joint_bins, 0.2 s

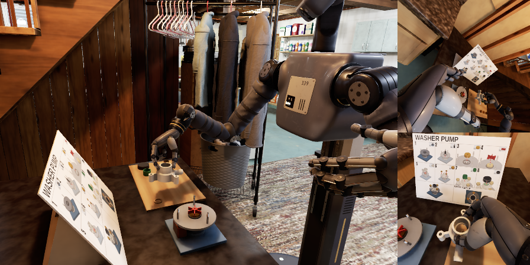R joints 22 23 -22 108 39 -69 42, 554 -87 913, -1 57 -82, 100 1 0, 22, tips 15 20 124, 15 72 125, 6 43 65, -10 41 58, -21 41 52. L joints -11 40 63 116 -72 94 -112, 353 407 1144, 22 -97 -11, -88 -25 41, 96, tips 15 12 123, 21 -106 124, 4 -106 125, -13 -107 122, -28 -104 102. Torso joints 711. Base. Camera 696 717 1281, -29 -91 -29, -95 30 3

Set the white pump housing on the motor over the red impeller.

133 112 114 139 103 113 150 20 128 128 128 128 128 128 128 129 127 128 129 127 128 128 128 128 128 128 128 128 128 128 255 128 128 128 128 128 128 128 128 128 128 128 128 128 128 128 128 128 128 128
